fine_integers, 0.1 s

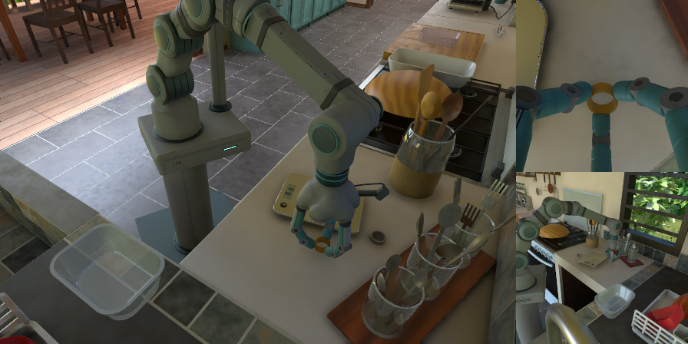R 666 131 52, 6 1 -100, 53 -85 2, 27, tips 0 -23 178, 20 12 178, -21 11 179. Camera 1009 -216 640, -68 36 -64, 46 89 1
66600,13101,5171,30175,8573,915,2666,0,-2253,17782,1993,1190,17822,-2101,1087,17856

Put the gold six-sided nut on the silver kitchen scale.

64878,14529,7765,29872,8913,2800,1223,0,-1656,17501,1099,669,17418,-941,581,17302
